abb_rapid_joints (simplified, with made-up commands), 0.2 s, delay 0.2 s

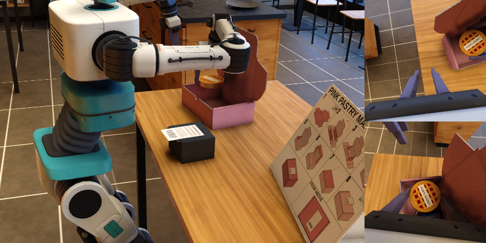R joints 87 11 -85 83 88 -70 -4, 499 95 915, 11 39 -91, 97 -26 0, 99. L joints 86 64 -73 116 85 -96 40, 451 294 958, 21 0 -98, -17 -98 -4, 40. Torso joints 320. Base. Camera -296 -1344 1511, 39 82 -43, 91 -42 1
T_ROB_R: MoveAbsJ [87.3,11.4,-85.0,83.1,88.2,-70.3,-3.7], v10, fine, tool0;
T_ROB_R: g_MoveTo 99.5;
T_ROB_L: MoveAbsJ [86.3,64.2,-72.8,115.9,85.2,-95.7,40.3], v10, fine, tool0;
T_ROB_L: g_MoveTo 40.4;
Set_torso [319.9];
Set_base [0.0,0.0,0.0];

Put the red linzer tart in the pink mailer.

T_ROB_R: MoveAbsJ [82.6,11.0,-89.2,82.2,84.4,-64.5,-3.7], v200, fine, tool0;
T_ROB_R: g_MoveTo 96.8;
T_ROB_L: MoveAbsJ [86.5,64.2,-72.7,115.9,85.4,-95.9,40.3], v10, fine, tool0;
Set_torso [318.6];
Set_base [0.1,-0.1,0.0];
